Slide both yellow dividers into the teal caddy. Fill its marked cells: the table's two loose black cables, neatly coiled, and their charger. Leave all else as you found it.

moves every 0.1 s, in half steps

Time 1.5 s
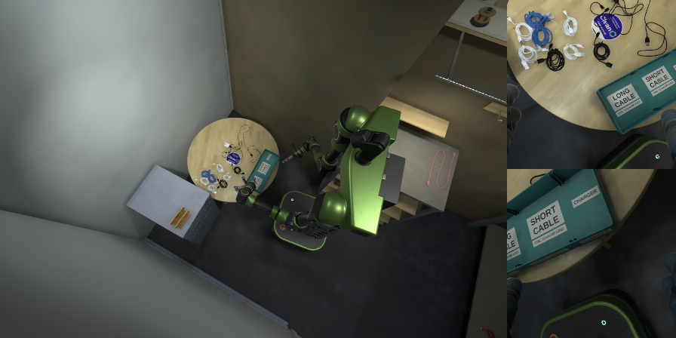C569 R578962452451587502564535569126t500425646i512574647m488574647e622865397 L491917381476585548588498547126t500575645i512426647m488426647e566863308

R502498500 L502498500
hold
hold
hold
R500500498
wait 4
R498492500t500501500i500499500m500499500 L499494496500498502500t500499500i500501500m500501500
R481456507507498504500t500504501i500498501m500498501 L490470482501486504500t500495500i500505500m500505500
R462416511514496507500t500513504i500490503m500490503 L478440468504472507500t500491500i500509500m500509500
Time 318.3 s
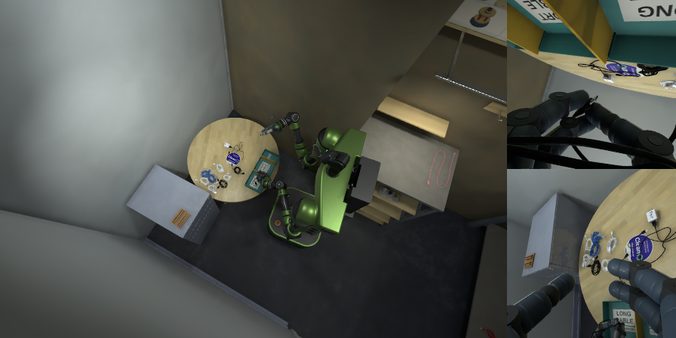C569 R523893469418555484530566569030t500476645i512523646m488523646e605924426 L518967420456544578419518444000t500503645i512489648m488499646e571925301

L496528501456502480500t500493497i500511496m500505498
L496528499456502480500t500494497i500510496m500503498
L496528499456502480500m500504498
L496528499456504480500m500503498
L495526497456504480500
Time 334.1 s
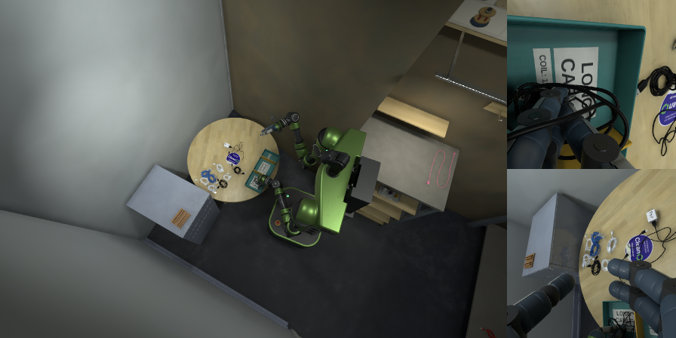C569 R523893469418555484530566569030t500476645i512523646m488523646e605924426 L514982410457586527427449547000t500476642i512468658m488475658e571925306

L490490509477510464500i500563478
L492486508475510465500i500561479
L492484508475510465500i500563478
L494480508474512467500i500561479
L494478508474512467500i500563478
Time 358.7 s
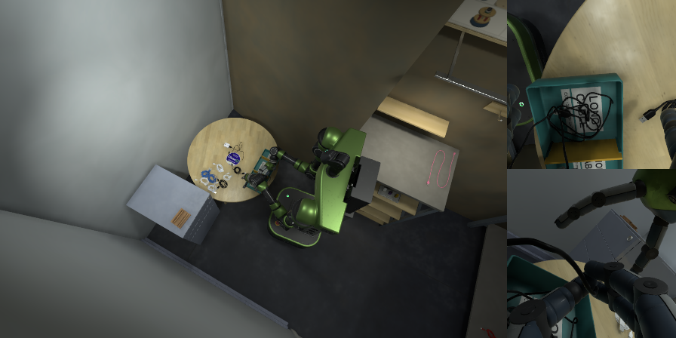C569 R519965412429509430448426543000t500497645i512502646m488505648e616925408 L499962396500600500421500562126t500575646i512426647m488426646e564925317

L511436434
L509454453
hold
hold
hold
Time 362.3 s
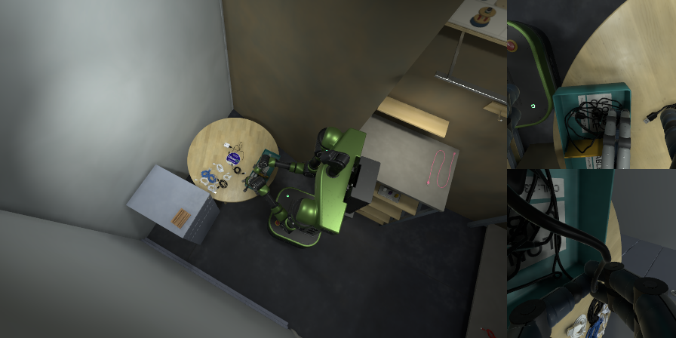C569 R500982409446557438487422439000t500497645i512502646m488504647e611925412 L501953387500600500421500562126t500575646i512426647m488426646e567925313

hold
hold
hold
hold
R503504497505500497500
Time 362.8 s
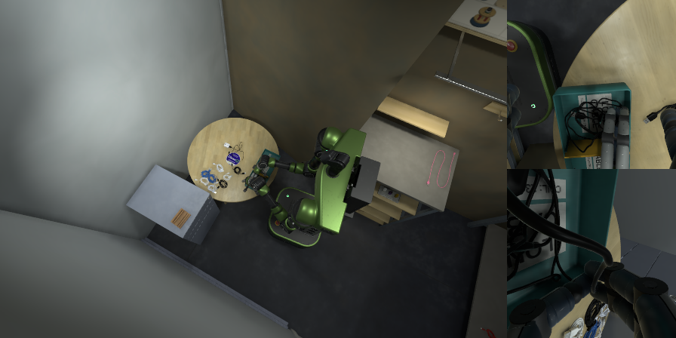C569 R500982409447557438488422439000t500497645i512502646m488504647e611925412 L501953387500600500421500562126t500575646i512426647m488426646e567925313

R505510497510500491500
R507516494516500488500
R507516494516500488500i500491496
R505512495512500491500t500505497i500496498m500494497
R503506497t500495499i500506499m500504498
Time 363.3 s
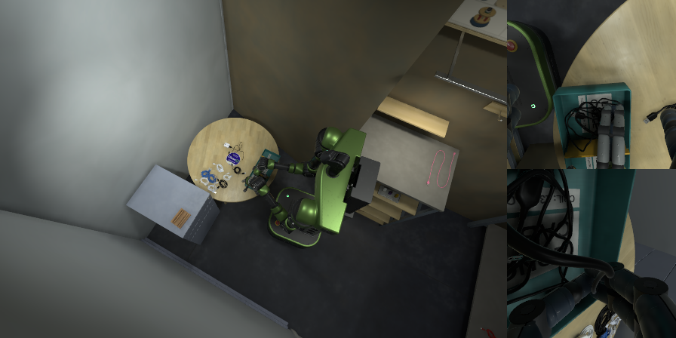C569 R501985408451566443483429432000t500496645i512502646m488504647e610925412 L501953387500600500421500562126t500575646i512426647m488426646e567925313

Rt500487500i500513500m500511499
Rt500486501m500512500
Rt500487501i500509501m500511501
Rt500495500m500505500
Rt500499500m500501500
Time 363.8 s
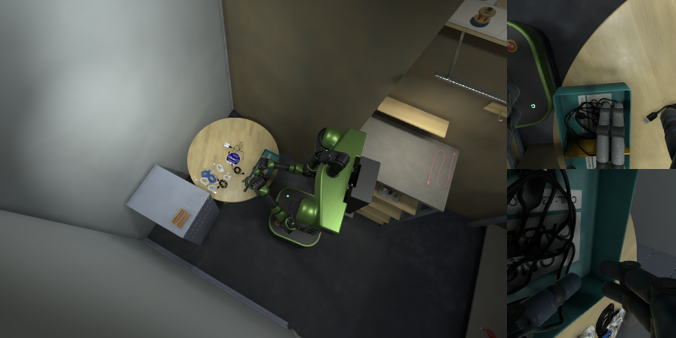C569 R502985408452567444482429431017t500481645i512515647m488517646e610925412 L501953387500600500421500562126t500575646i512426647m488426646e567925313

Rt500501500
hold
Rt500501500
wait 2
L484482483507488504500t500498501i500502501m500502501
L465466467514474507500t500493502i500505502m500506502
L452452454521462511500t500496500i500505500m500505500
R501498498501502498500 L449448450523460511500
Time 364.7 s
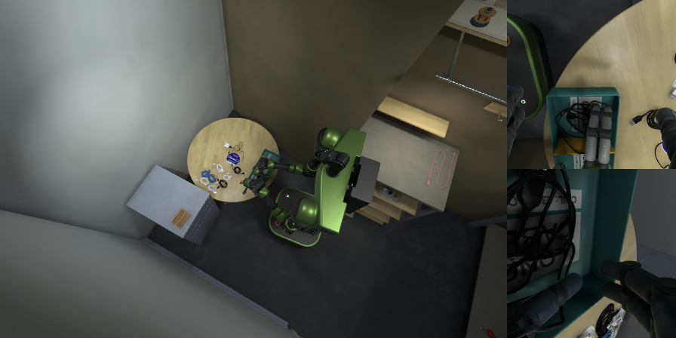C569 R502985408452567444482429431016t500483645i512515647m488516647e610925412 L497950384498600505417495555125t500571647i512429648m488429648e568925311

R501496498506506490500 L447446451523458511500t500499499m500502499
R501496496514512482500 L447446451523458511500t500497499i500502499m500503499
R499494496519518475500 L447448451523458511500i500503499m500504499
R501496496522520472500 L449450450521458511500t500497500i500504500m500504500
R501494498524520472500 L447448451522460513500t500496500i500504500m500504500
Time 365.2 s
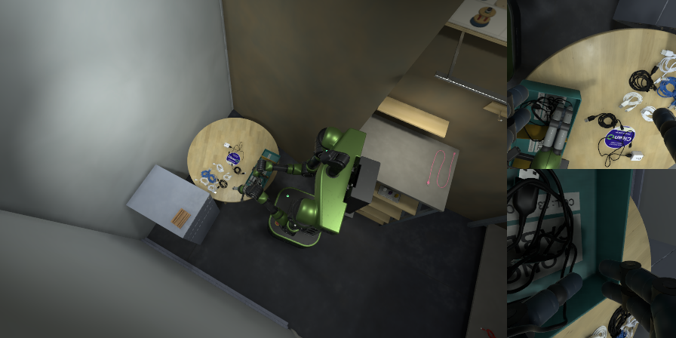C569 R502985408456577454468439428016t500483645i512516647m488516647e606925412 L485938373485597521404481522114t500567646i512435647m488436646e570925309

R501494496524520472500 L448448453522460513500t500496500i500505500m500506500
R501496496524518472500 L448448453522460513500t500496500
R499496496524514472500 L450448452523458511500t500496500i500504500m500505500
R500498498526512471500 L448448453523458511500t500496500i500504500m500504500
R502498500528510469500 L448446453523458511500t500496500i500504500m500505501
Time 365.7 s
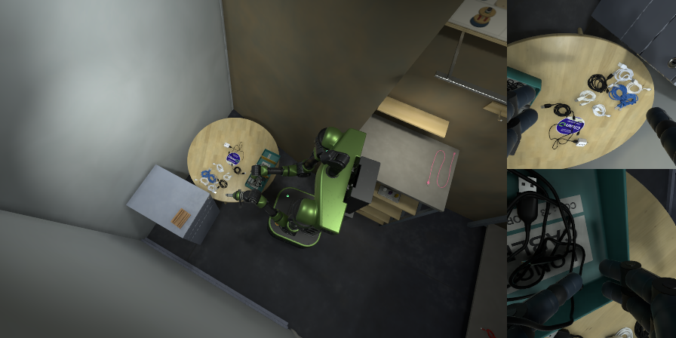C569 R502985408469592474448461424016t500483645i512516647m488516647e596924411 L473927364470591530405472489101t500560646i512441647m488443646e570925309

R501498498528510469500 L448448453521458511500t500496500i500504500m500504500
R501496498526508471500 L450448452521458511500t500496500i500505500m500505500
R501496498518506481500 L450448452521458511500t500496500i500505500m500504500
R502498500510504489500 L450448454522460513500t500496500i500505500m500505500
L450448454522458513500t500496500i500505500
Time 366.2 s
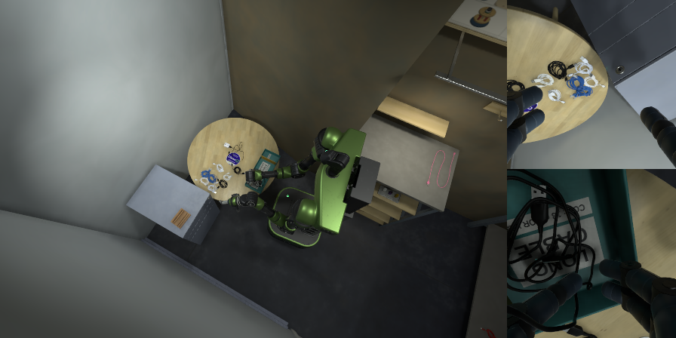C569 R502985408484598490439483422016t500483645i512516647m488516647e586922409 L462918355455583532414469460090t500555646i512447647m488448647e565925311

L453450458521462511500t500496500i500504500
R500498500 L466464469514472509500t500496500
Lt500498500i500502500m500503500
L495494495502494501500t500493500i500506500m500507500
Lt500498500i500502500m500502500
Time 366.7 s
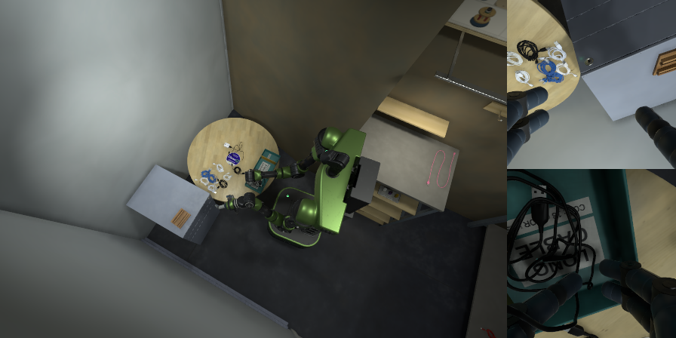C569 R502985408485599491439484423016t500483645i512516647m488516647e586922409 L454910348443577531426470440081t500550646i512452647m488453647e561925313

Li500499500m500498500
Lt500502500
hold
hold
L504498501
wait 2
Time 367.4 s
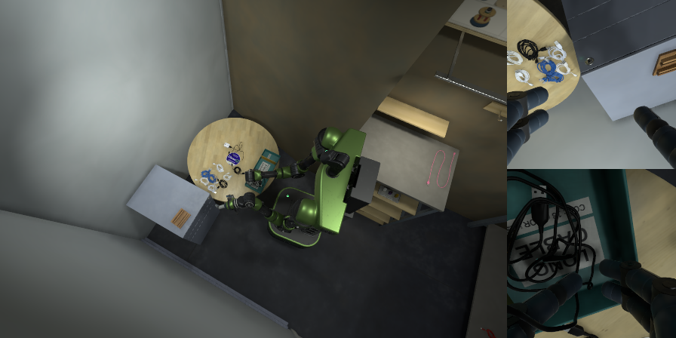C569 R502985408485599491439484423016t500483645i512516647m488516647e586922409 L454910348443577531426470439079t500549646i512452647m488452647e561925313

hold
R503498503t500496500i500504500m500504500
R505496505i500505500
R508494506t500494500i500507500m500507500
R508494506t500497500i500504500m500504500
R506494509t500493500i500507500m500507500
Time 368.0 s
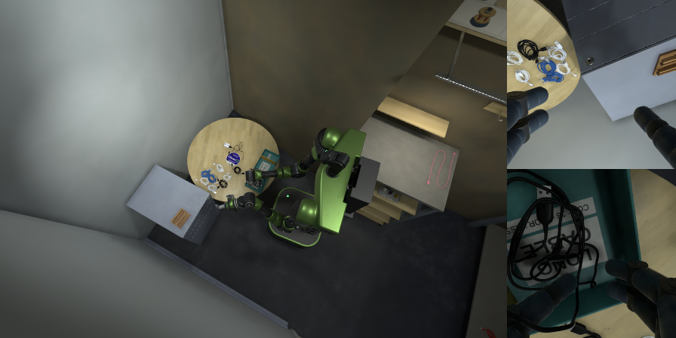C569 R503984409485598491439484423026t500478645i512521647m488521647e587922409 L455910348443577531426470439079t500549646i512452647m488452647e561925313

R506494509t500496500i500504500m500504500
R508494508t500492500i500508500m500507500
R508494506t500497500i500504500m500503500
R508494506t500492500i500508500m500508500
R506494507
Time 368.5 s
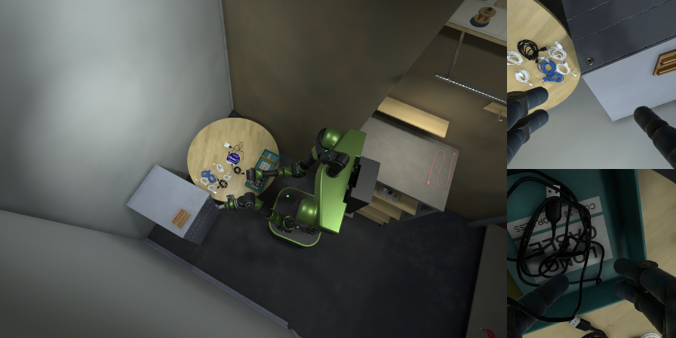C569 R504983410485598491439484423043t500469646i512530647m488529647e588922409 L455910348443577531426470439079t500549646i512452647m488452647e561925313

R506496507
hold
hold
hold
R500496498t500497500i500503500m500503500
R497496497t500496500i500504500m500504500
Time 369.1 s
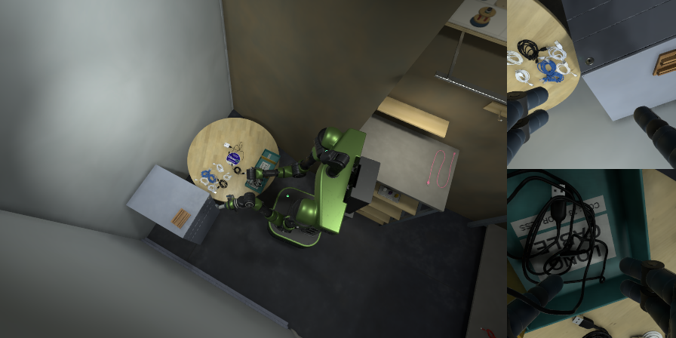C569 R505983411485598491439484423052t500465645i512534647m488534647e588922409 L455910348443577531426470439079t500549646i512452647m488452647e561925313

R495494495t500495500i500506500m500506500
R495494495i500504500m500504500
R497494497t500495500i500506500m500506500
R497494497i500504500m500504500
R497494497t500494500i500506500m500506500
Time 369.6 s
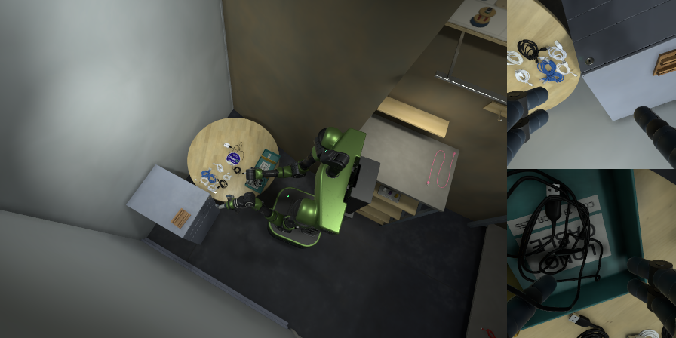C569 R504982410485599491439484423067t500458646i512542647m488542647e587922409 L455910348443577531426470439079t500549646i512452647m488452647e561925313

R495492497t500496500i500504500m500504500
R495494497t500494500i500506500m500506500
R495494497t500496500i500504500m500504500
R495494497t500494500i500506500m500506500
R495492495t500496500i500504500m500504500
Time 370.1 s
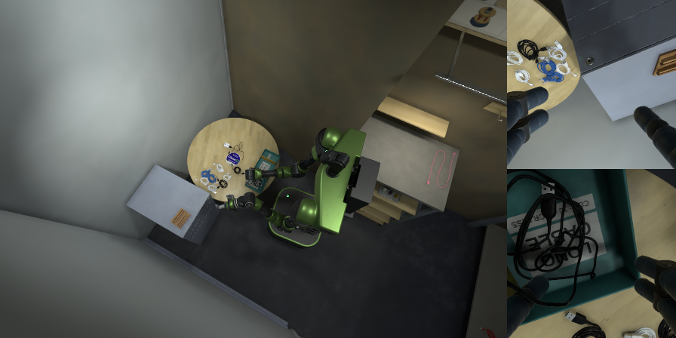C569 R503981410485599491439484423081t500450646i512548647m488548647e586922409 L455910348443577531426470439079t500549646i512452647m488452647e561925313

R495492495t500494500i500507500m500507500
R495494497i500504500m500504500
R497494497t500493500i500506500m500506500
R497494497t500495500
hold
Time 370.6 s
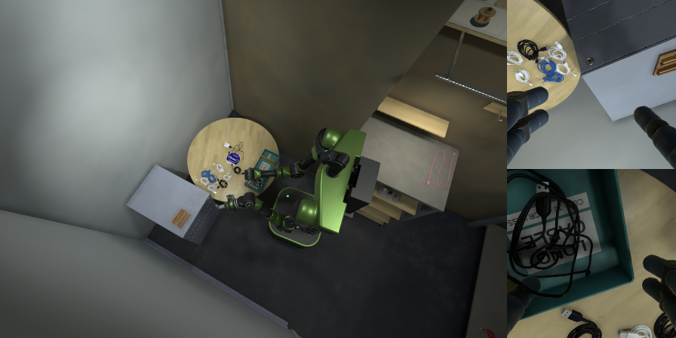C569 R501979409485599491439484423097t500442646i512556647m488556647e585921409 L455910348443577531426470439079t500549646i512452647m488452647e561925313

hold
hold
R500488502497502505500m500501500
R503478505493504512500
R504468507489506515500
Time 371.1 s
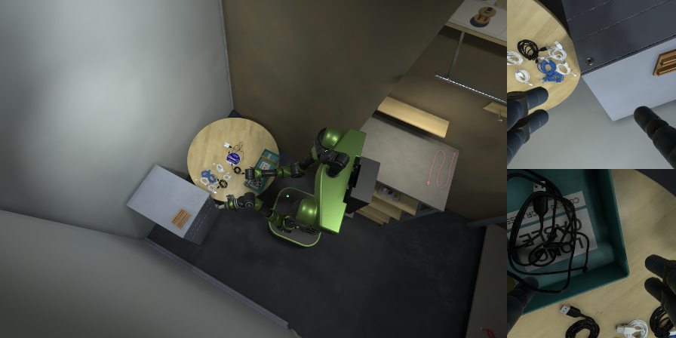C569 R501977409482598489438480424099t500441646i512557647m488558647e586922409 L454910348443577531426470439079t500549646i512452647m488452647e561925313

R506466509490508517500
R504464509490508517500
R509468510490510517500t500503500i500498500m500497500
R514470515485516516500m500498500
R522474522481524517500
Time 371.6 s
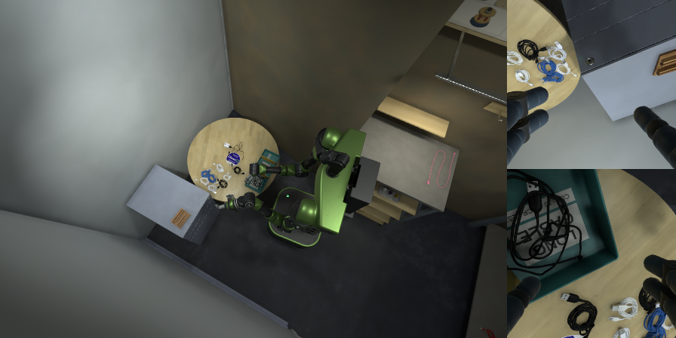C569 R502970411469594483436466431096t500443646i512556647m488556647e593924411 L455910348443577531426470439079t500549646i512452647m488452647e561925313

R527476528476530518500t500504500i500496500m500496500
R532480531474534519500i500498500m500498500
R535480533474536519500i500498500m500498500
R536482532476536518500t500505500i500496500m500496500
R536480532476536518500
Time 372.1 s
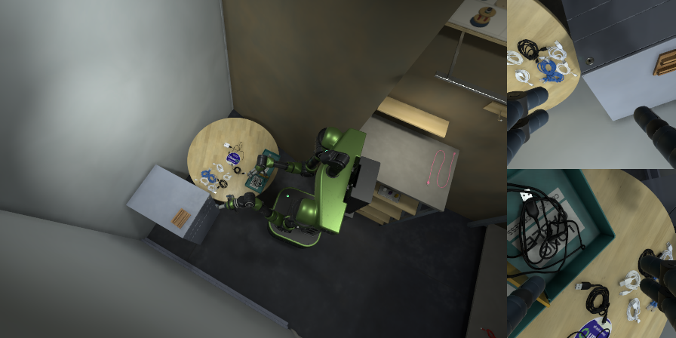C569 R509966418452584476427446457086t500448646i512552647m488552647e605925412 L455910348443577531426470439079t500549646i512452647m488452647e561925313

R536482532474536519500t500505500i500492500m500492500
R535480533474536519500t500505500i500496500m500496500
R534482531474536519500t500505500i500492500m500492500
R534480531474536519500t500505500i500495500m500495500
R534482531474536519500t500505500i500492500m500492500
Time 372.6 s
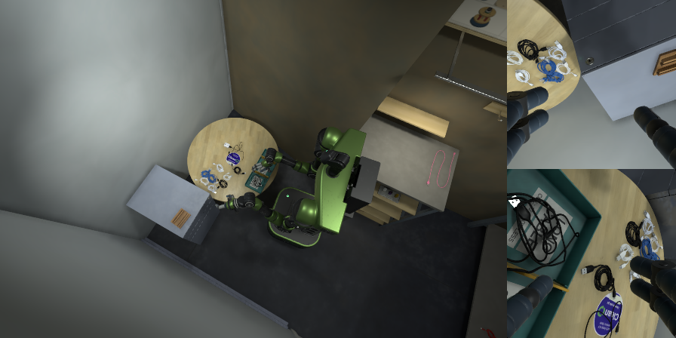C569 R515962425435572476428431488070t500456646i512543647m488543647e618925409 L455910348443577531426470439079t500549646i512452647m488452647e561925313

R536480531475536516500t500505500i500495500m500495500
R536482531476536518500t500505500i500495500m500495500
R536480531476536518500t500505500i500495500m500495500
R534482529476534518500t500505500i500495500m500495500
R524486521482524512500t500505500i500495500m500495500
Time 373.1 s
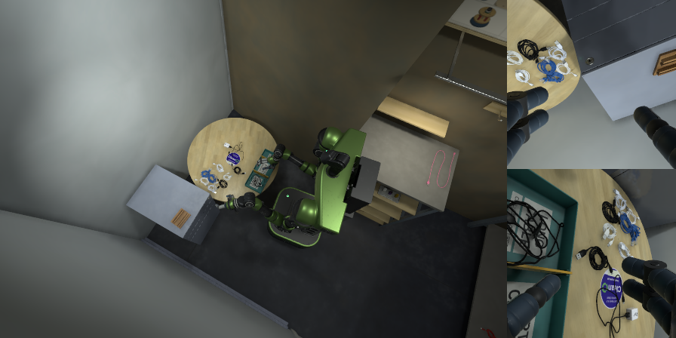C569 R522958431421559482438423519056t500463646i512535647m488536647e628923402 L455910348443577531426470439079t500549646i512452647m488452647e561925313

Ri500498499m500498499
Rt500507499i500495499m500495499
Rt500503500i500498500m500498500
Rt500499500i500500501m500500501
Rt500498500
Rt500490500i500509500m500509500
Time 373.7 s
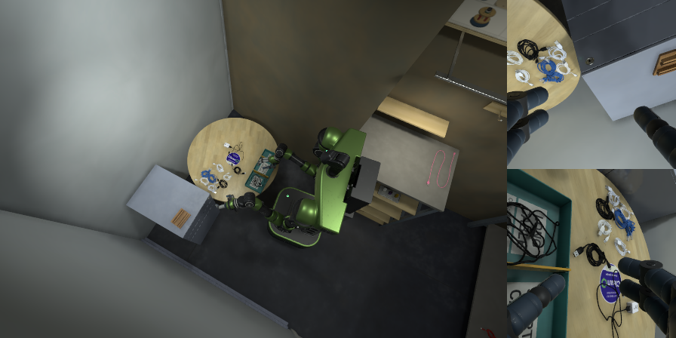C569 R523957432420557484440423523050t500466645i512533647m488533647e630923400 L455910348443577531426470439079t500549646i512452647m488452647e561925313

Rt500483500i500517500m500517500
Rt500476500i500524499m500523499
Rt500473500i500525500m500525500
Rt500476501i500525500m500525500
Rt500485500
